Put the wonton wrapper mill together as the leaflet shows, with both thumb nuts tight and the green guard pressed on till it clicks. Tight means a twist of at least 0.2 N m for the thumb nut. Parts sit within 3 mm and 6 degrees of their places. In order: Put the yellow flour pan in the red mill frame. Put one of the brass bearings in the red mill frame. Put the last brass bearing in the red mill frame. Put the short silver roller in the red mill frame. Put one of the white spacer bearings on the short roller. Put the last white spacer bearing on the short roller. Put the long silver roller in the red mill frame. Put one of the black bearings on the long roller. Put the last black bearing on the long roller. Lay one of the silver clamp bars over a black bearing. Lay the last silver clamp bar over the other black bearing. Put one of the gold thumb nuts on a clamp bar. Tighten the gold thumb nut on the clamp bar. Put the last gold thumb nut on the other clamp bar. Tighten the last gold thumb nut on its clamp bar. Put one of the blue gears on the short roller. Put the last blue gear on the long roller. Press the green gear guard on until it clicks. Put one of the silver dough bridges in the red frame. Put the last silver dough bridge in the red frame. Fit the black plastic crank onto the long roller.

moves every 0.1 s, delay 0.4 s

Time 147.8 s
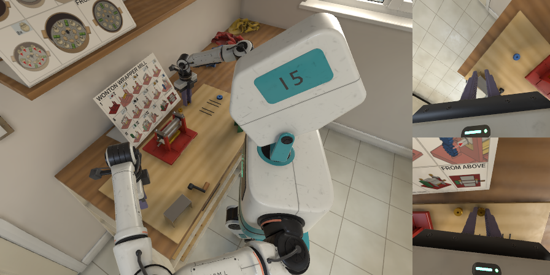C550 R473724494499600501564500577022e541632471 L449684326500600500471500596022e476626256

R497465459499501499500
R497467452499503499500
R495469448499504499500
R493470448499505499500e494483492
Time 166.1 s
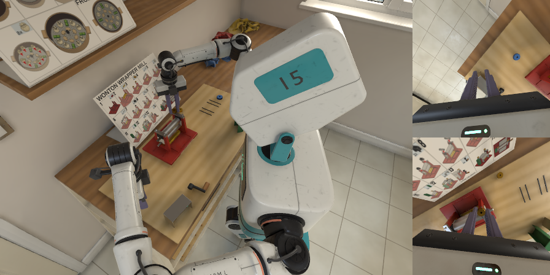C550 R462693445500600499592500538024e534622466 L449684326500600500471500596022e476626256

R500500500500549499500e499497498
R500500500500550499500
R500500500500550500500
R500500500500549500500
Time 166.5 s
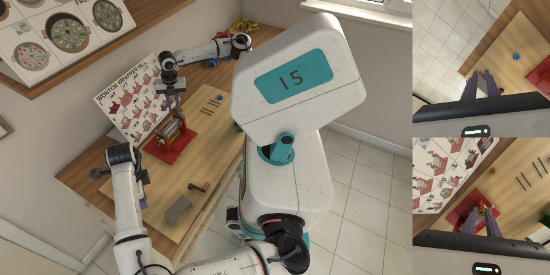C550 R462693445500600499600500495024e534620466 L449684326500600500471500596022e476626256

R500501500500549499500e499496498
R500501500500550499500
R500501500500550500500
R500501500500550500500
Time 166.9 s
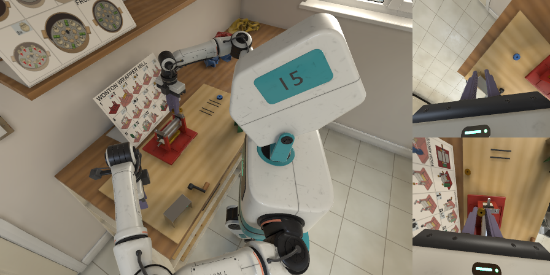C550 R462693445500600499569500427024e534618465 L449684326500600500471500596022e476626256

R500501500500549500500e499495497
R500501500500549499500
R500501500500550499500
R500501500500550500500e499493496
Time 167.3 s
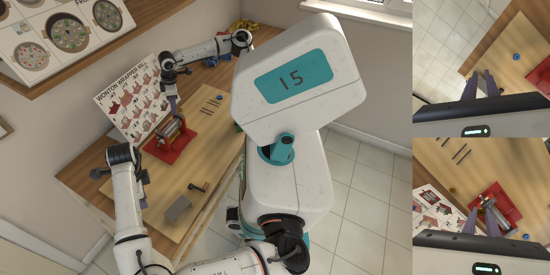C550 R462693445500600499499499400024e534615463 L449684326500600500471500596022e476626256

R500501500501549500500
R500501500501549499500
R500501500500550499500e498492494
R500501500500550500500
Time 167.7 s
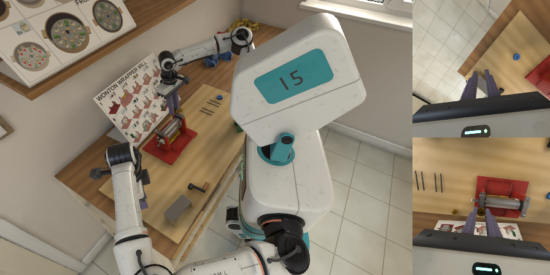C550 R462693445500600499430499429023e534612462 L449684326500600500471500596022e476626256

R500501500500550500500
R500501500500549499500
R500501500500549499500e497491492
R500501500500549500500
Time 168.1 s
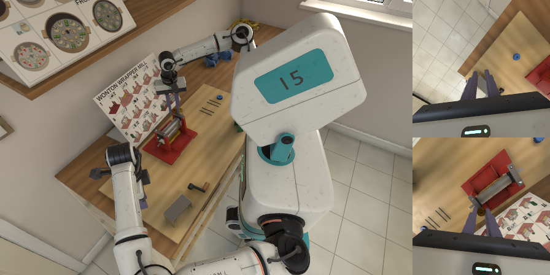C550 R462693445500600500400500497023e534608459 L449684326500600500471500596022e476626256

R500501500500544500500
R500501500500536499500
R500501500500522499500
hold
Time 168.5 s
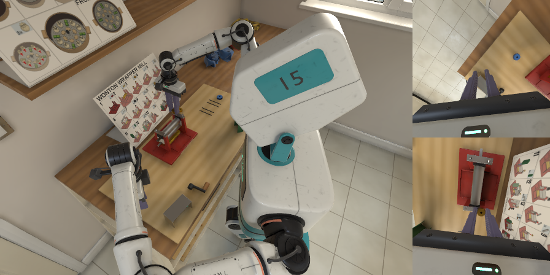C550 R462693445500600500426500567023e533603455 L449684326500600500471500596022e476626256

R500501500500501500500
hold
R500501500500500500514
R500501500500500500507
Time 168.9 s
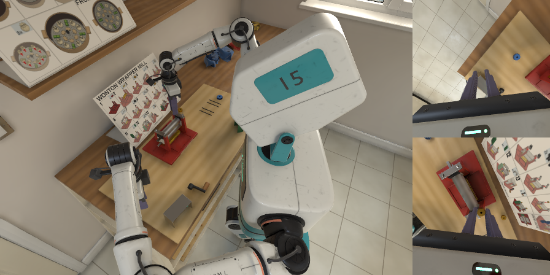C550 R462693445500600500462500593023e532600452 L449684326500600500471500596022e476626256

hold
hold
R500500500500498500500
R500499500500487500500e501506506
R500500500500473500500
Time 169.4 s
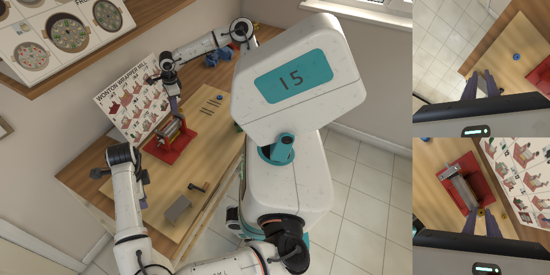C550 R462693445500600500463500593030e532600452 L449684326500600500471500596022e476626256

R499500500500461500500
R500500500500452500500
R500500500500448501500
R500500500500447500500e503514511
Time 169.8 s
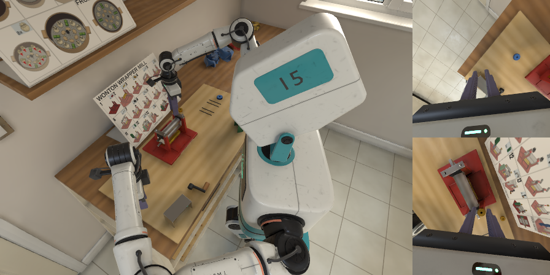C550 R462693445500600500444500583030e533603454 L449683326500600500471500596022e476626256

R500500500500446500500
R500500500500446500500
R500500500500447500500
R500500500500447500500
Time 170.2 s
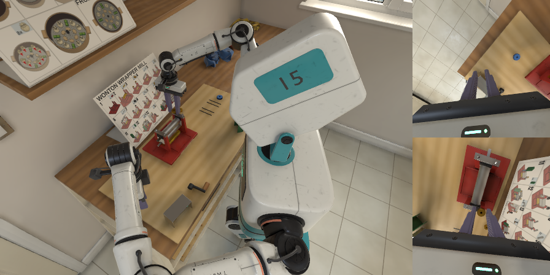C550 R462693445500600500402500520030e534608458 L449684326500600500471500596022e476626256

R500500500499447500500
R500500500499447500500e501511507
R500501500500447501500
R499500500500446501500
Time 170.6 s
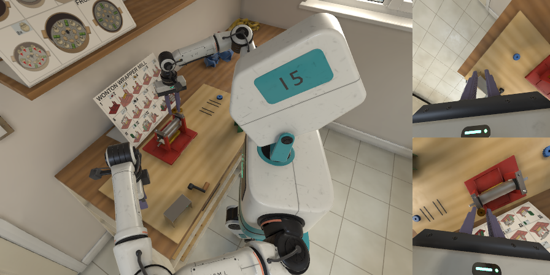C550 R462693445500600500419500441030e534612461 L449684326500600500471500596022e476626256

R500500500500446500500
R500500500500447500500e500509504
R500500500500447500500
R500500500500447500500
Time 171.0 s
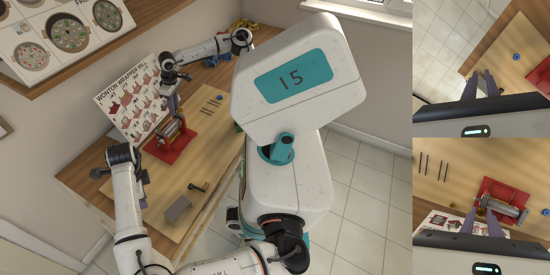C550 R462693445500600500488500401030e534616463 L449683326500600500471500596022e476626256

R500500499500447500500
R500500500500447500500e500509504
R500500500500447500500
R500501500499447500500
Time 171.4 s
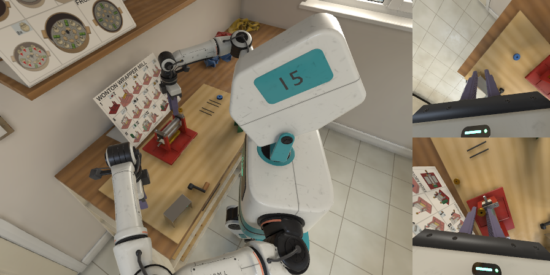C550 R462693445500600500565500424030e534619465 L449684326500600500471500596022e476626256

R500500500500453500500
R500500500500461500500
R500500500500474500500
R500500500500487500500
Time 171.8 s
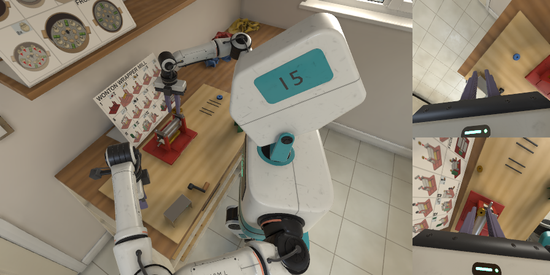C550 R462693445500600499600500496030e534621466 L449683326500600500471500596022e476626256

R500500500500495500500
hold
hold
R500500500500500500485
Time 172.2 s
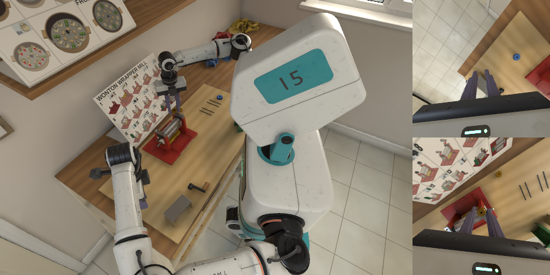C550 R462693445500600500593500537030e534622466 L449684326500600500471500596022e476626256

hold
hold
hold
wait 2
R500500500500505500500
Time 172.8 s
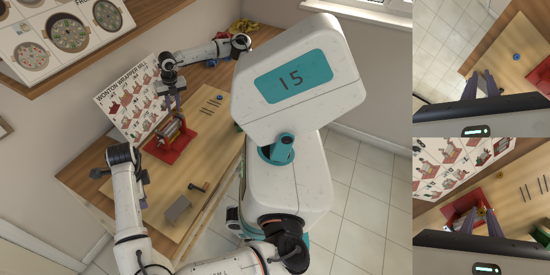C550 R462693445500600500593500538024e534622466 L449684326500600500471500596022e476626256

R500500500500518500500e500500500
R500500500500531500500
R500500500500541500500
R500500500500547500500e499498499
R500500500500549500500
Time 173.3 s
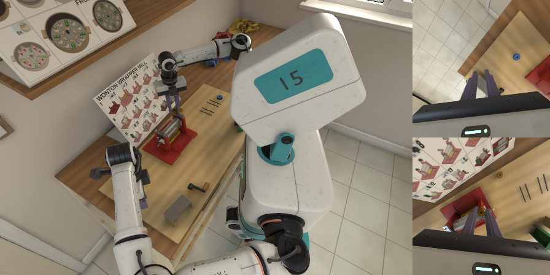C550 R462693445500600500594500535024e534622466 L449684326500600500471500596022e476626256

R500500500500550500500
R500500500500550499500
R500500500500549499500e499496498
R500500500500549500500
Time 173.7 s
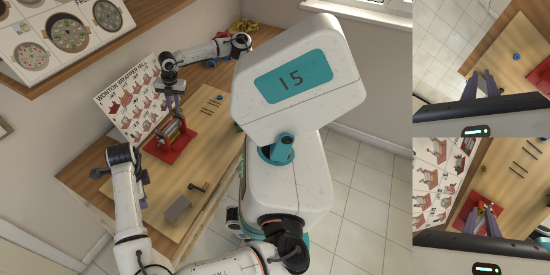C550 R462693445500600500595500467024e534620466 L449683326500600500471500596022e476626256

R500500500500550500500
R500500500500550500500
R500500500500550500500e500495497
R500500500500549500500
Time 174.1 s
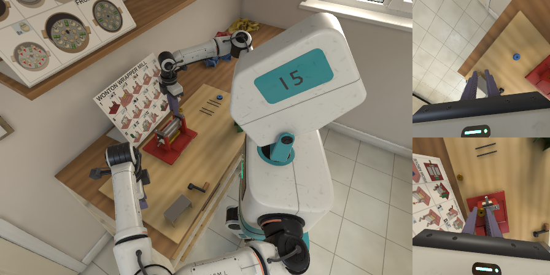C550 R462693445500600500554500416024e534618465 L449684326500600500471500596022e476626256

R500500500500549500500
R500500500500550500500
R500500500500550499500e499494496
R500500500500549499500
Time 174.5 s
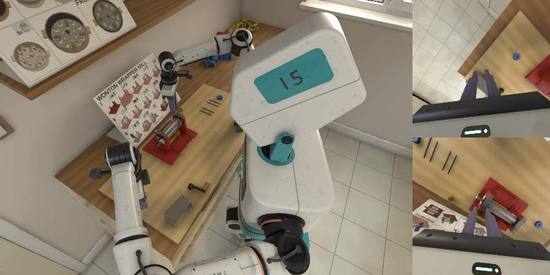C550 R462693445500600500471500404023e534615463 L449684326500600500471500596022e476626256

R500500500500549500500
R500500500500549500500
R500500500500550500500e498491494
R500500500500550499500
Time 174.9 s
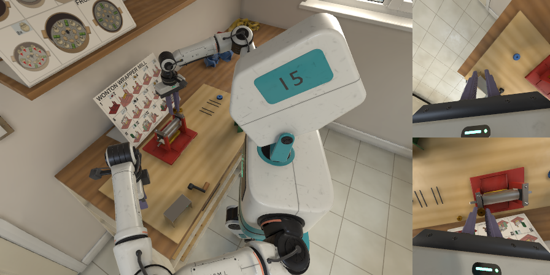C550 R462693445500600499413500451023e534612461 L449684326500600500471500596022e476626256

R500500500500549499500
R500500500500549499500
R500500500500547499500e497491491
R500500500500540499500
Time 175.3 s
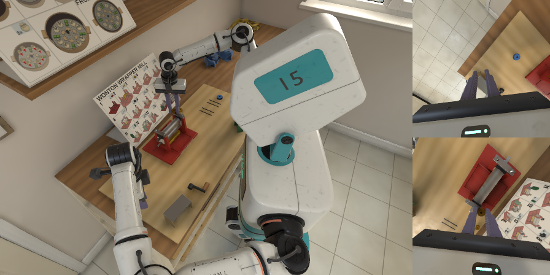C550 R462693445500600499403500526023e534607458 L449683326500600500471500596022e476626256

R500500500500529500490
R500500500500514500500
R500500500500504500500
hold
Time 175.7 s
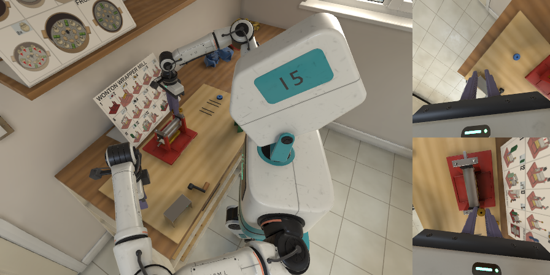C550 R462693445500600499445501583023e533603454 L449684326500600500471500596022e476626256

hold
hold
hold
R500500500500500500514
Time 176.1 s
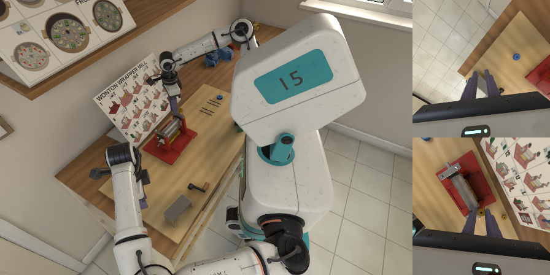C550 R462693445500600499462501593023e533601453 L449684326500600500471500596022e476626256

R500500500500500500507
hold
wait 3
R500500500500494500500
R500500500500481500500
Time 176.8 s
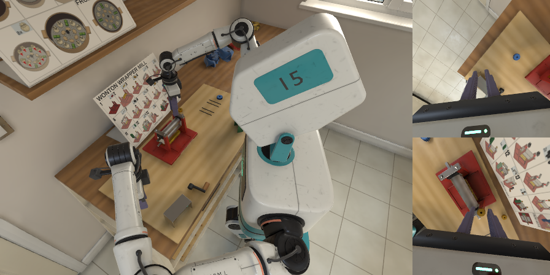C550 R462693445500600499462501593030e533601453 L449684326500600500471500596022e476626256

R500500500500468500500
R500500500500457500500e501512511
R500500500500450500500
R500501500500448500500
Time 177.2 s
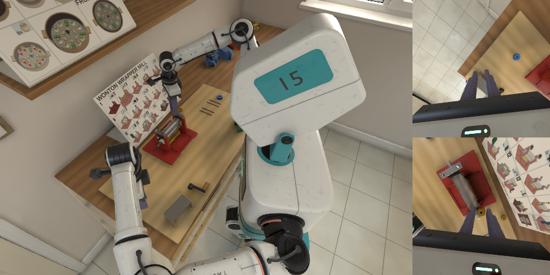C550 R462693445500600499450501587030e533602454 L449684326500600500471500596022e476626256

R499500500500448501500
R500500500500448501500e502512508
R500500500500448500500
R500500500500448500500
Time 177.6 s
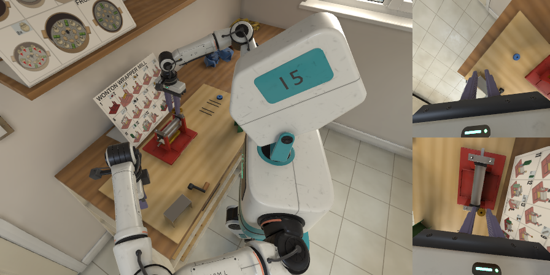C550 R462693445500600500405501531030e533607458 L449684326500600500471500596022e476626256

R500500500500448500500
R500500500500448500500e501511507
R500500500500449500500
R500501500500449500500
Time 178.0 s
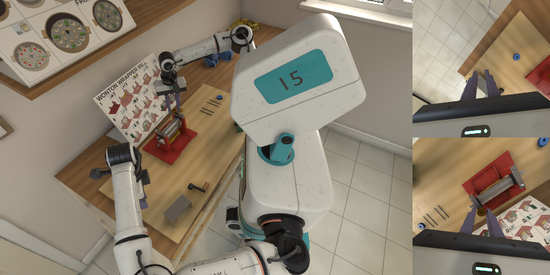C550 R462693445500600500412500453030e534612461 L449684326500600500471500596022e476626256

R500500500499448500500
R500500500499448500500
R500500500500448501500e501509505
R500500500500448501500
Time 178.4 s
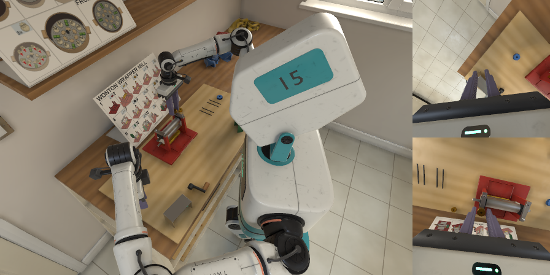C550 R462693445500600500462500407030e534615463 L449683326500600500471500596022e476626256

R500500500500448500500
R500500500500448500500
R500500500500451500500e500507503
R500500500500458500500
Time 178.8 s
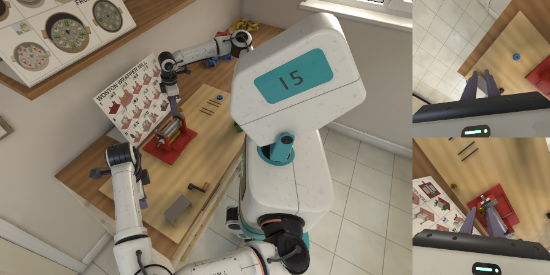C550 R462693445500600500550500413030e534619465 L449683326500600500471500596022e476626256

R500501500500469500500
R500500500500481500500
R500500500500491500500
hold
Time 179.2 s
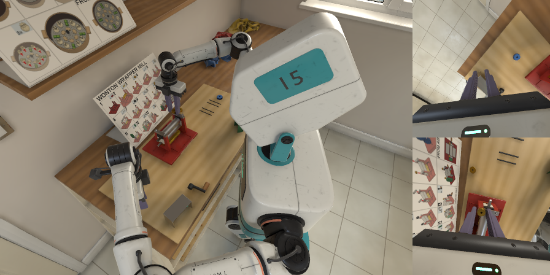C550 R462693445500600500595500469030e534621466 L449684326500600500471500596022e476626256

hold
R500500500500500500485
hold
hold
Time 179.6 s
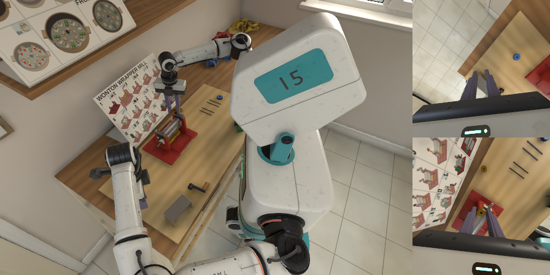C550 R462693445500600500599500487030e534621466 L449684326500600500471500596022e476626256

hold
R500500500500501500500
R500500500500512500493
R500500500500526500500
R500500500500539500500e499498499
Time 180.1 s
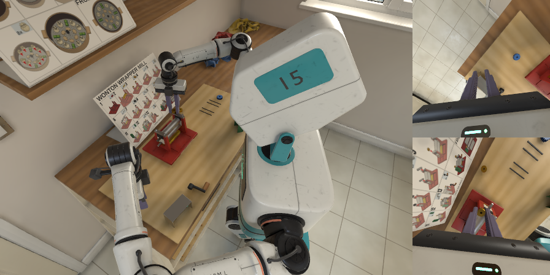C550 R462693445500600500599500487022e534621466 L449684326500600500471500596022e476626256

R500500500500548499500
R500500500500552500500
R500500500500552500500
R500500500500552500500e499496497
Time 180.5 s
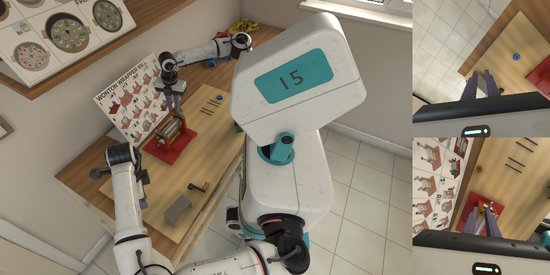C550 R462693445500600500595500468022e534620466 L449684326500600500471500596022e476626256

R500500500500553500500
R500500500500553500500
R500500500500552500500e499494497
R500500500500552500500
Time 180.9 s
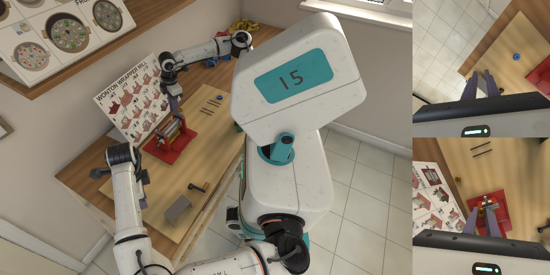C550 R462693445500600500545500411022e534618465 L449684326500600500471500596022e476626256

R500500500500552499500
R500500500500553499500
R500500500500553500500e499493496
R500500500500552500500
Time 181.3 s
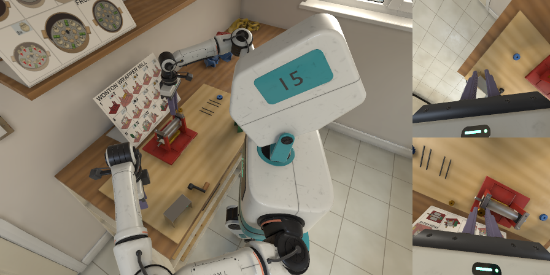C550 R462694445500600500457500410022e534615463 L449683326500600500471500596022e476626256

R500500500500552500500
R500500500500553500500
R500500500500553500500e498491493
R500500500500552499500
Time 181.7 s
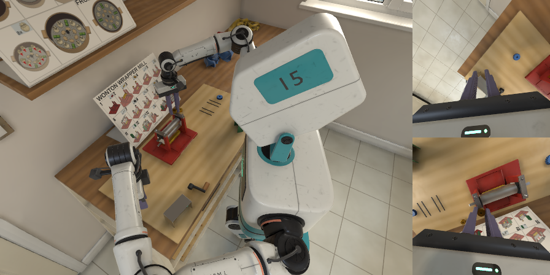C550 R462694445500600500409500459022e534612461 L449684326500600500471500596022e476626256

R500500500500552499500
R500500500500546499500
R500500500500537499500e498493493
R500500500500523499500
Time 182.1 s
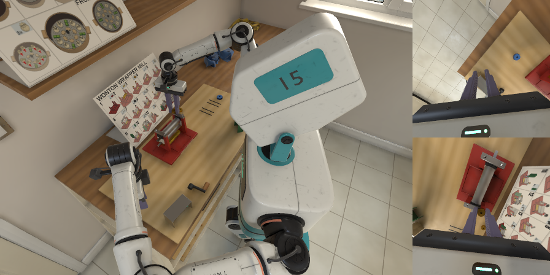C550 R462694445500600499412500547022e533606457 L449684326500600500471500596022e476626256

hold
R500500500500501500500
hold
R500500500500500500514
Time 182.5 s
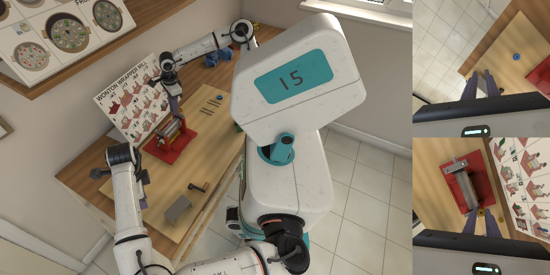C550 R462694445500600500457500590022e533602454 L449684326500600500471500596022e476626256

R500500500500500500509
hold
hold
hold
hold
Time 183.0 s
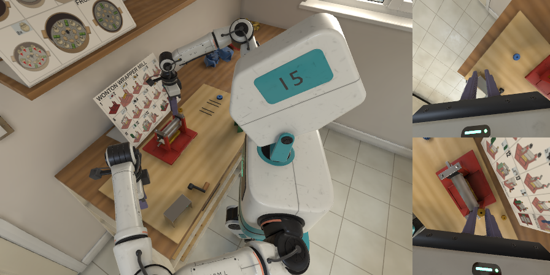C550 R462694445500600500461500592026e533602454 L449684326500600500471500596022e476626256

R500500500500499500500
R500500500500488500500
R500500500500474500500
R500500500500462500500
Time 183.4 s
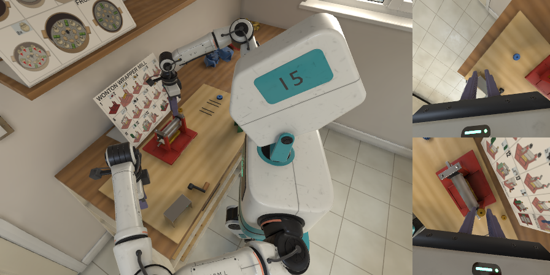C550 R462694445500600500460500592031e533602454 L449684326500600500471500596022e476626256

R500500500500453500500
R500500500500449500500e502514511
R500500500500448500500
R500501500500448500500
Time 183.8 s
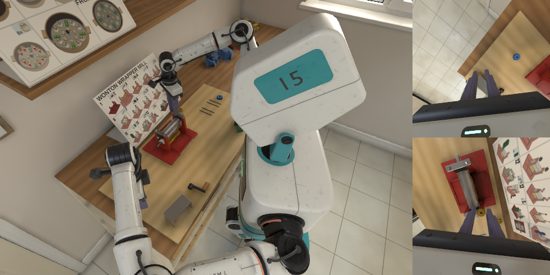C550 R462694445500600500430500572031e533604456 L449684326500600500471500596022e476626256

R500500500500448501500
R500500500500448500500
R500500500500449500500e500511507
R500500500500449500500
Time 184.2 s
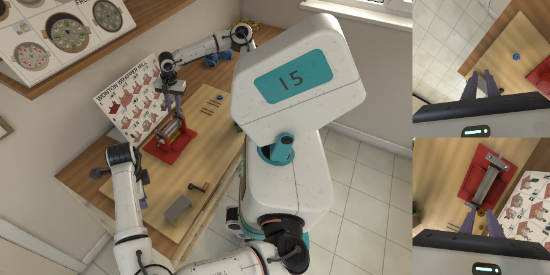C550 R462694445500600500400500500031e533610459 L449684326500600500471500596022e476626256

R500501500499448500500
R500500500499448500500
R500500500500448500500
R500500500500448501500e501509505
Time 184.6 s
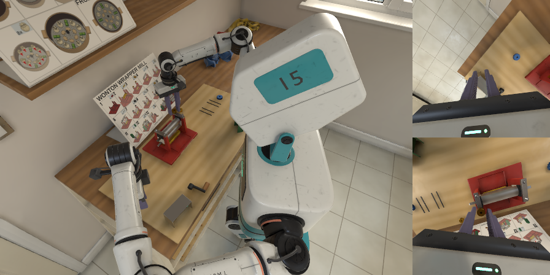C550 R462694445500600500423500436031e534613462 L449683326500600500471500596022e476626256

R500500500500448501500
R500500500500448500500
R500500500500448500500
R500500500500448500500e500508503
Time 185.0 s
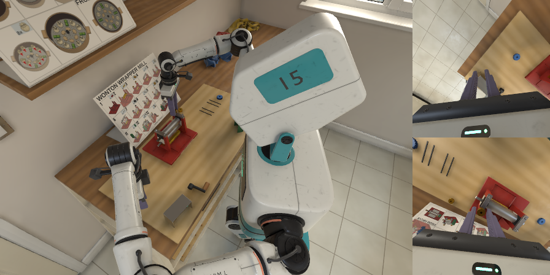C550 R462694445500600500503500400031e534617464 L449684326500600500471500596022e476626256

R500500500500449500500
R500500500500455500500
R500500500500463500500
R500500499500475500500
